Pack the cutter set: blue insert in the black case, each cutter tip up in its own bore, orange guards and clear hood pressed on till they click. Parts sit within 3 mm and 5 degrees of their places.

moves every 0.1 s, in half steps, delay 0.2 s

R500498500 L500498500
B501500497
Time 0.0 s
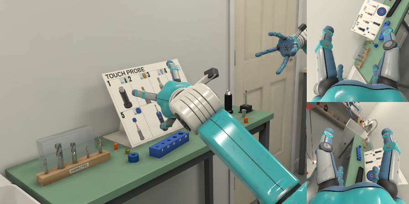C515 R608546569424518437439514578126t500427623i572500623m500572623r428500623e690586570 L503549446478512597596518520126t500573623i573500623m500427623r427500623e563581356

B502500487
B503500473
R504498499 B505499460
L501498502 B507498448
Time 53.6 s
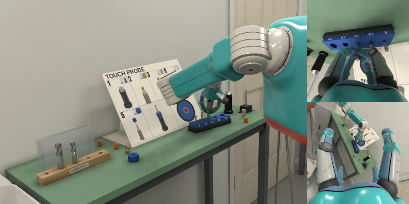C515 R668546575402518494496514599126t500427623i572500623m500572623r428500623e734585527 L550606594489594533461526412006t500507621i508500623m500488623r490500623e512561519

Lt500501500i501500500m500499500r499500500
Lt500502500i502500500m500498500r498500500
Lt500503500i503500500m500497500r497500500
Lt500504500i504500499m500497499r497500499
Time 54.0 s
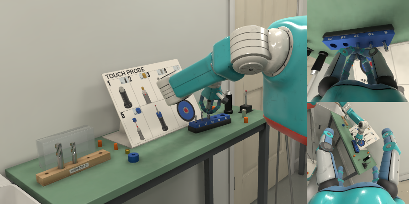C515 R668546575402518494496514599126t500427623i572500623m500572623r428500623e734585527 L550606594489594533462527412009t500508622i509500623m500485624r488500624e512561519

Lt500513501i515500500m500489499r488500499
Lt500517501i517500500m500485499r485500499
Lt500515501m500489500r487500500
Lm500495501r493500501
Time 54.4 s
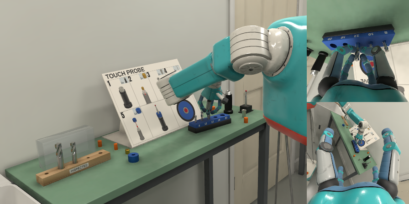C515 R668546575402518494496514599126t500427623i572500623m500572623r428500623e734585527 L549606594489594533462526412023t500516622i516500623m500480623r482500623e512561519

hold
hold
hold
Lm500500499
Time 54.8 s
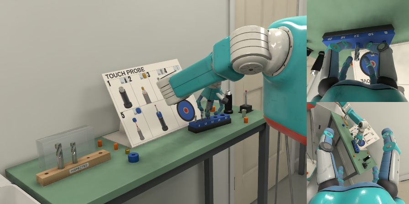C515 R668546575402518494496514599126t500427623i572500623m500572623r428500623e734585527 L549606594489594533462526412042t500527623i527500623m500472624r472500623e512561519

L500496497
L500494497
L499488498
L499476498
L498464494
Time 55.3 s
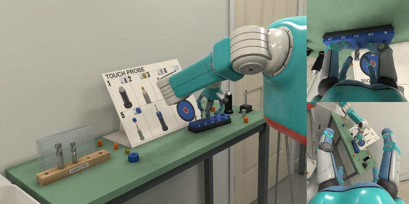C515 R668546575402518494496514599126t500427623i572500623m500572623r428500623e734585527 L550605594489594533462527412042t500528623i528500623m500472623r472500623e512561519

L487458480
L470460465501500502500
L448464444501498502500
L434470430501498502500
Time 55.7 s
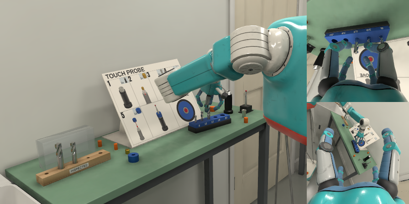C515 R668547575402518494496515599126t500427623i572500623m500572623r428500623e734585527 L548599592489594533462527412042t500528623i528500623m500472623r472500623e510558518

L425476425501498502500e427482425
L422482424501498502500e431476420
L421486427501498502500
L420490428501498502500
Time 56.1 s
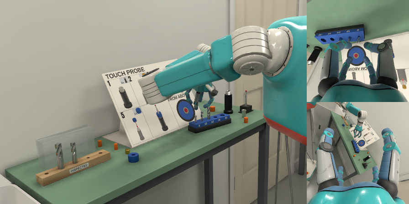C515 R668546575402518494496514599126t500427623i572500623m500572623r428500623e734585527 L535593579487593534462527412042t500528623i528500623m500472623r472500623e496555506

L418490430
L417492431501498502500
L415494432501496502500
L415494432500496503500
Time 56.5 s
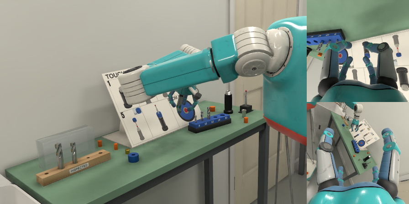C515 R668546575402518494496514599126t500427623i572500623m500572623r428500623e734586528 L517591563486593535463528411042t500528623i528500623m500472623r472500623e484549485

L415494435500498503500
L413496436501498502500
L412498437501498502500
L412500437501498502500
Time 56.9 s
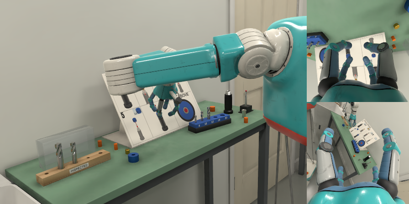C515 R668546575402518494496514599126t500427623i572500623m500572623r428500623e734586528 L499590548484592535465528411042t500528623i528500623m500472623r472500623e478537464

L411500440501498502500
L410500441501498502500
L408502443501498502500
L408502445501498502500e527424504
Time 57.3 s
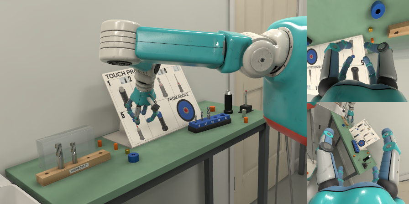C515 R668546575402518494496514599126t500427623i572500623m500572623r428500623e734586528 L480590535483592536466528410042t500528623i528500623m500472623r472500623e480514449

L406502447502496503500
L404504446
L405508445501498502500
L406508447501498502500
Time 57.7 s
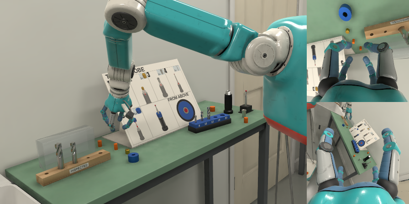C515 R668546575402518494496514599126t500427623i572500623m500572623r428500623e734585527 L460591523481591537467529410042t500528623i528500623m500472623r472500623e486496449

L409510450500498503500
L415510455
L437510466501500502500
L460506478
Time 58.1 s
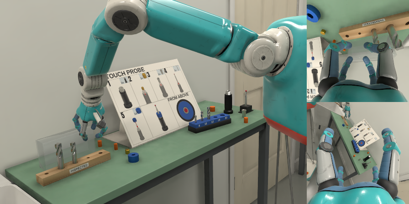C515 R668546575402518494496514599126t500427623i572500623m500572623r428500623e734585527 L439593511479591537468529410042t500528623i528500623m500472623r472500623e485498447

L481502489
hold
hold
hold
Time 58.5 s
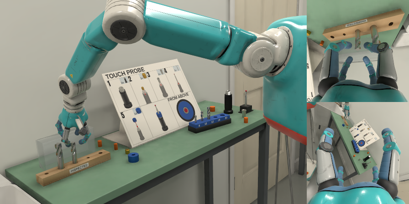C515 R668546575402518494496514599126t500427623i572500623m500572623r428500623e734585527 L430595506479590537468530410042t500528623i528500623m500472623r472500623e483503447

hold
L500506500t500497500i496500500m500503500r505500499
L500514500t500496500m500504500r506500499
L500522503t500496500i496500500r505500500
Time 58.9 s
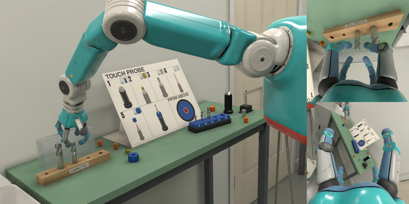C515 R668546575402518494496514599126t500427623i572500623m500572623r428500623e734585527 L430595506479590537468530410042t500528623i528500623m500472623r472500623e483503447

L498524504t500496500i496500500m500504500r504500500
L498522504t500496500i496500500m500504500r504500500
L497518502500498500500t500496500i496500500m500504500r505500500
L498512501t500496500i495500500m500504500r505500500
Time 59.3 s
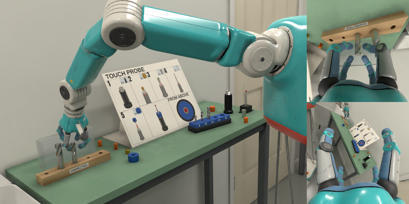C515 R668546575402518494496514599126t500427623i572500623m500572623r428500623e734585527 L430600507479590537468529410034t500523623i524500623m500476623r477500623e482507447

L498504501t500496500i495500500m500504500r505500500
Lt500496500i495500500m500504500r505500500
Lt500496500i495500500m500504500r505500500
Lt500496500i495500500m500504500r505500500
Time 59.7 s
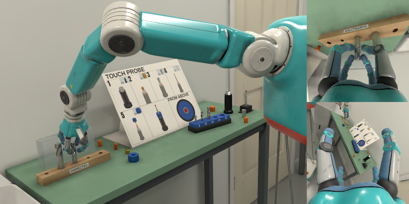C515 R668546575402518494496514599126t500427623i572500623m500572623r428500623e734585527 L429603507478590537469529410025t500518623i519500623m500480623r482500623e481510447

Lt500496500i495500500m500504500r505500500
Lt500496500i495500500m500505500r503500500
Lt500496501i500500499m500500499r500500499
Lt500496500i500500499m500499500
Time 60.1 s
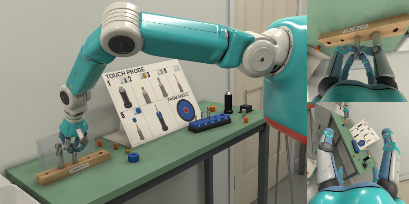C515 R668546575402518494496514599126t500427623i572500623m500572623r428500623e734585527 L429603507478590537469529410017t500514623i514500623m500483623r486500624e481510447

Lt500496498i490500496m500509496r511500495
Lt500487491i476500486m500525486r525500485
L500496500t500479484i466500475m500536474r535500474
L500480500t500478483i465500471m500537470r536500471
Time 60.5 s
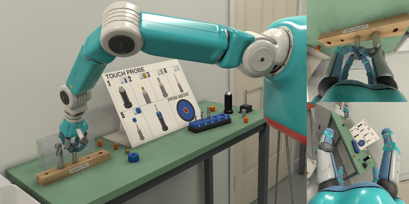C515 R668546575402518494496514599126t500427623i572500623m500572623r428500623e734585527 L429603507478590537469529410015t500510623i514500623m500483624r486500623e481510447

L500462500
L501456502t500481485m500537470r534499472
L507462505t500481486i466499471r534499472
L518470516i466499471r534499472
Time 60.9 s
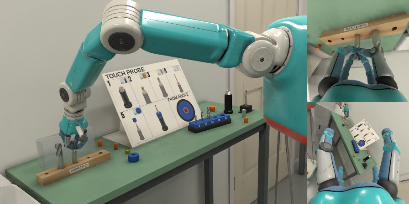C515 R668546575402518494496514599126t500427623i572500623m500572623r428500623e734585527 L429600507479591537469529409010t500508621i512500623m500484623r489500623e482507447

L534478529500502500500
L556478545i466499472r534499472
L573476557499502498500i466499472r534499472
L582476565i466498472r534498472
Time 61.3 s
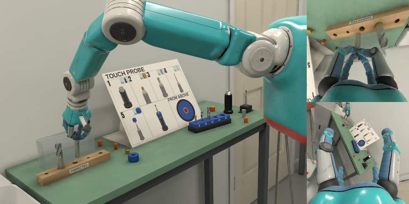C515 R668546575402518494496514599126t500427623i572500623m500572623r428500623e734585527 L433594511479591537469529410010t500507621i511500623m500484623r489500623e483503447

L585476568499502498500i466498471m500537469r534498472
L586476567499502498500i466498471r534498472
L584474564499502498500t500482487i466498472r534498472
L584474564i466498472r534498472
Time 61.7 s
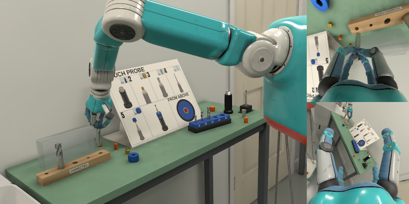C515 R668546575402518494496514599126t500427623i572500623m500572623r428500623e734585527 L450590525480591536467528410010t500507621i511500623m500484623r489500623e483503448

L584472564499502498500i466498472r534498472
L585472562499502498500i466497471r534497472
L588472563499502498500i466497471r534497472
L587474561499502498500i466497471r534497472
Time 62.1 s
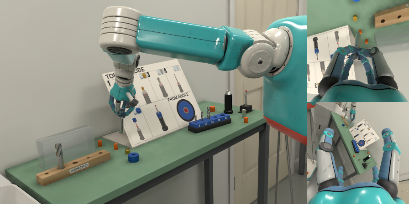C515 R668546575402518494496514599126t500427623i572500623m500572623r428500623e734585527 L467585539481592535467527410010t500507621i511500623m500484623r489500623e480513452

L586474560499502498500i466497471r534497472
L586474560497502500500i466497471r534497472
L587472558497502500500i466497471m500538468r534497472
L590472559499502498500i466497471r534497472
